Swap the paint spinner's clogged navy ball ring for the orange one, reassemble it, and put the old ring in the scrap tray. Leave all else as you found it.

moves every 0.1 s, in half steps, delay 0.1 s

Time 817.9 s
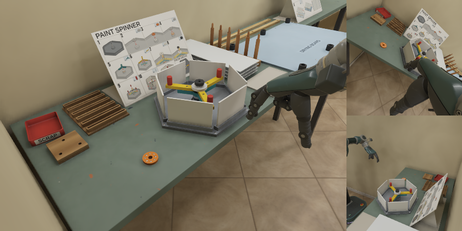C538 R548578340499600500438500579096t515488623i524605624m506606625r490540566l478539559e632519365

Re491480505
Re491480505
Re490480504
Re490480504
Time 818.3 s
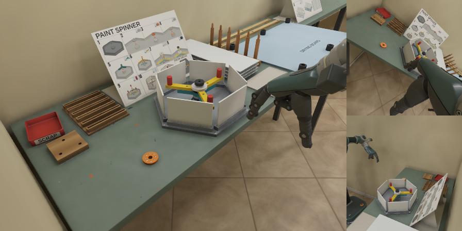C538 R548578340499600500438500579096t515488623i524605624m506606625r490540566l478539559e631514366

Re490480504
Re490480504
Re490480504
R499498496e490480504
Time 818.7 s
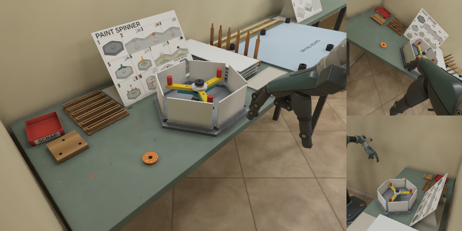C538 R548578340499600500438500579096t515488623i524605624m506606625r490540566l478539559e629510367

Re490482504
Re490482504
Re491480503
R500498497e491482503
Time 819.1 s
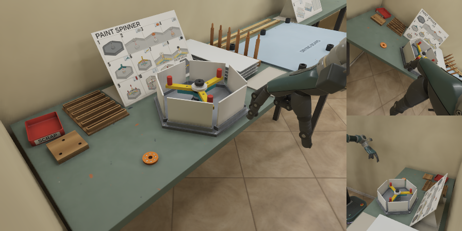C538 R548578340500600500438500579096t515488623i524605624m506606625r490540566l478539559e627505368

Re493486501
Re493488501
Re493490501
Re494488500
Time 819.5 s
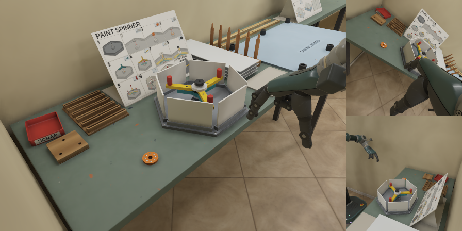C538 R548578340500600500438500579096t515488623i524605624m506606625r490540566l478539559e625502368

Re494490500
hold
Re496494501
hold
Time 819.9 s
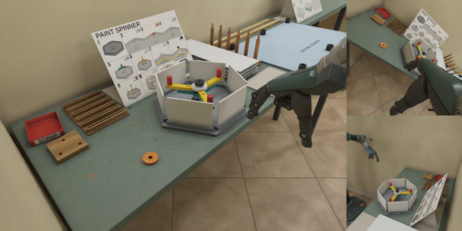C538 R548578340499600500438499579096t515488623i524605624m506606625r490540566l478539559e624500368

Re497492500
hold
R499496496e497494500
hold
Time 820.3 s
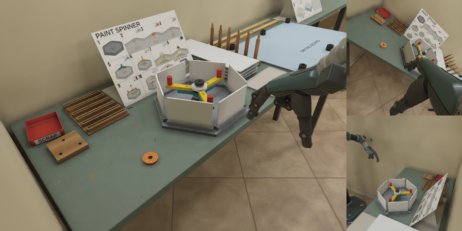C538 R548578340499600500438499579096t515488623i524605624m506606625r490540566l478539559e623499368

hold
hold
hold
hold
B503500501
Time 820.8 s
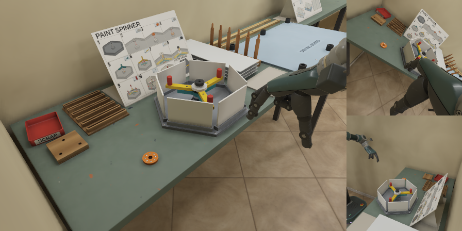C538 R548578340500600500438500579096t515488623i524605624m506606625r490540566l478539559e623498368

B509501504
B516502507
B522503510
B527504512
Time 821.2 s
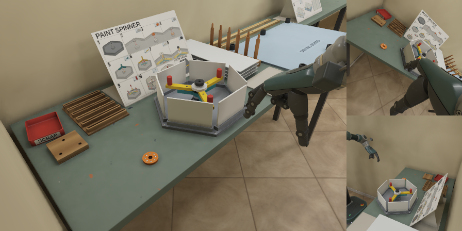C538 R545578340499600500437499578096t515488623i524605624m506606625r490540566l478539559e620498370

B532505514
B537506516
B541506519
B544507520
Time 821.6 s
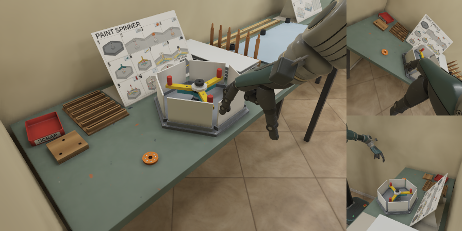C538 R532578346499600500434500576096t515488623i524605624m506606625r490540566l478539559e606498378

B547507522
B550508522
B552508524
B553508524
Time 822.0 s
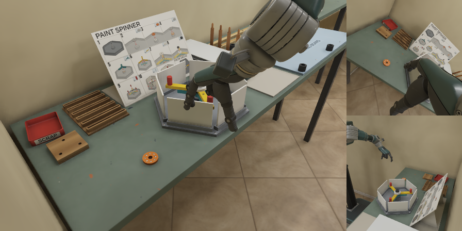C538 R513578352499600500430500571096t515488623i524605624m506606625r490540566l478539559e585498388

B554508524
B554508524
B552508523
B550508523
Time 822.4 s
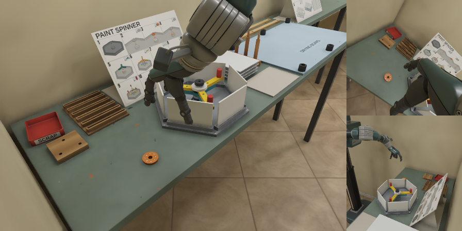C538 R490578358499600500425500566096t515488623i524605624m506606625r490540566l478539559e559498399

B548507522
B545507521
B541506519
B537506516
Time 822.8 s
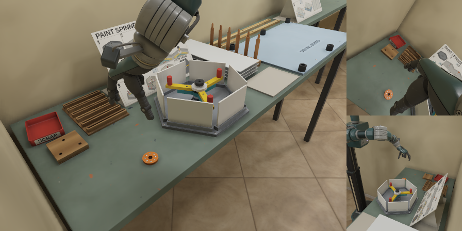C538 R469578361500600500421500561096t515488623i524605624m506606625r490540566l478539559e536498407

B533505514
B528504512
B522503510
B516502507
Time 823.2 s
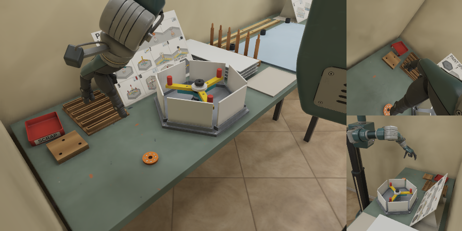C538 R455578363500600500418500558096t515488623i524605624m506606625r490540566l478539559e519498412

B510501505
R503498497
hold
hold
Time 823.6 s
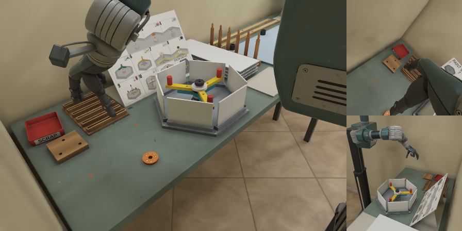C538 R450578363500600500418500557096t515488623i524605624m506606625r490540566l478539559e513498413

R500500497
R500504494496502498500
R503508489490504498500
R507510485484508498500e503502503
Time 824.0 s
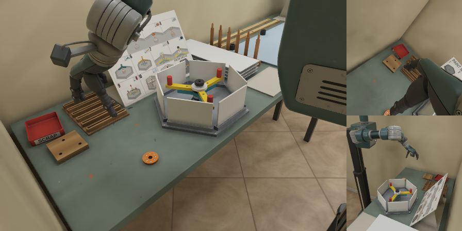C538 R450578363500600499418500557096t515488623i524605624m506606625r490540566l478539559e513498413

R513514479476514498500e504502504
R516516471469518496500e508508512
R518518464461522493500e508512512
R520518460455528490500e510512513
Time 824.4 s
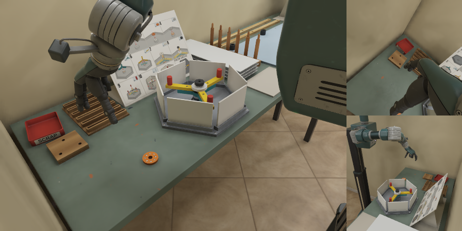C538 R452581359501599483423512563096t515488623i524605624m506606625r490540566l478539559e514499415

R521516455449534490500e512516516
R523512448444540487500e514520517
R523506445437546486500e519522523
R519498444431554480500e519518520
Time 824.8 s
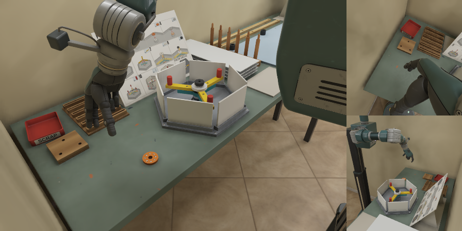C538 R456584349500586449441541570096t515488623i524605624m506606625r490540566l478539559e517502418

R514490445427560475500e522520523
R510482447423566471500e522524520
R503472453420572465500e525528523
R495466463418578460500
